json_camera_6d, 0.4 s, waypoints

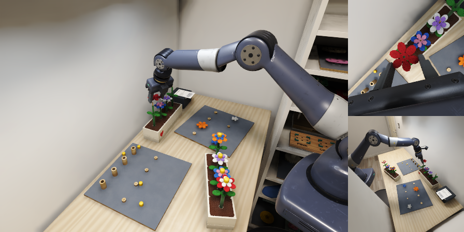R -82 -83 991, -22 59 78, 81 -34 48, 54. Base. Camera 733, -1 -82 -57
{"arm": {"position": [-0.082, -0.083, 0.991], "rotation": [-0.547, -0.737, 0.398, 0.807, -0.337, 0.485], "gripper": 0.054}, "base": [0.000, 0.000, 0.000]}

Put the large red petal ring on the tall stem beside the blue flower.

{"arm": {"position": [-0.090, -0.075, 0.989], "rotation": [-0.546, -0.739, 0.396, 0.807, -0.336, 0.485], "gripper": 0.045}, "base": [0.000, 0.000, 0.001]}
